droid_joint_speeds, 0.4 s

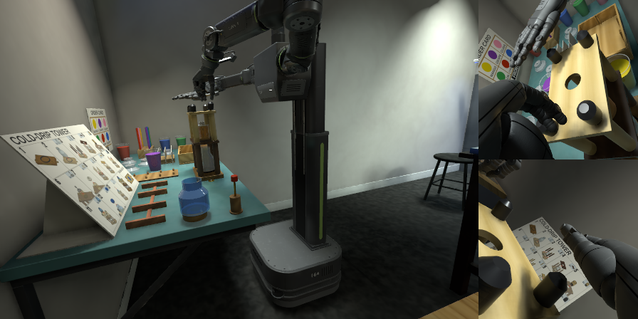R joints 85 57 -97 128 26 -32 63, 491 -55 1033, 34 34 -87, 63 61 48, 25, tips 47 87 62, 23 121 81, 4 129 86, -15 122 82, -33 103 71. L joints 116 63 -110 125 103 -50 -3, 432 143 1076, 0 1 -100, -47 88 0, 39, tips 12 -14 104, 20 -65 105, 5 -65 105, -8 -34 56, -18 -32 50. Torso joints 742. Base. Camera 569 1002 1032, -27 -93 -24, -95 29 -7

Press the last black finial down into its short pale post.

[0.00, 0.00, 0.00, 0.00, -0.01, 0.00, 0.00, 0.69, 0.000, 0.000, 0.000, 0.000, 0.000, 0.000, 0.000, 0.000, 0.000, 0.000, 0.000, 0.000, 0.000, 0.000, 0.000, 0.05, -0.13, -0.04, 0.08, -0.12, 0.08, 0.28, 0.52, 0.000, 0.000, 0.000, 0.000, 0.000, 0.000, 0.000, 0.000, 0.000, 0.000, 0.000, 0.000, 0.000, 0.000, 0.000, 0.001, 0.000, 0.000, 0.000]
